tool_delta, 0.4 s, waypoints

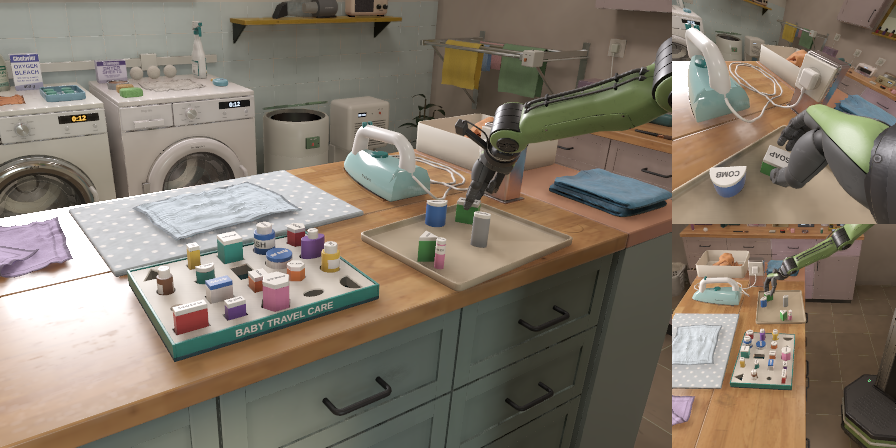R 286 412 1121, -27 95 14, 42 -1 91, 37, tips 15 21 124, 24 73 125, 6 72 125, -10 40 66. Base. Camera 467, 1 39 92, 100 -2 0

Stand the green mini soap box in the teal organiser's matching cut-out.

R500500509501500500489t500506500i500495500m500496500r500500500 B500500500
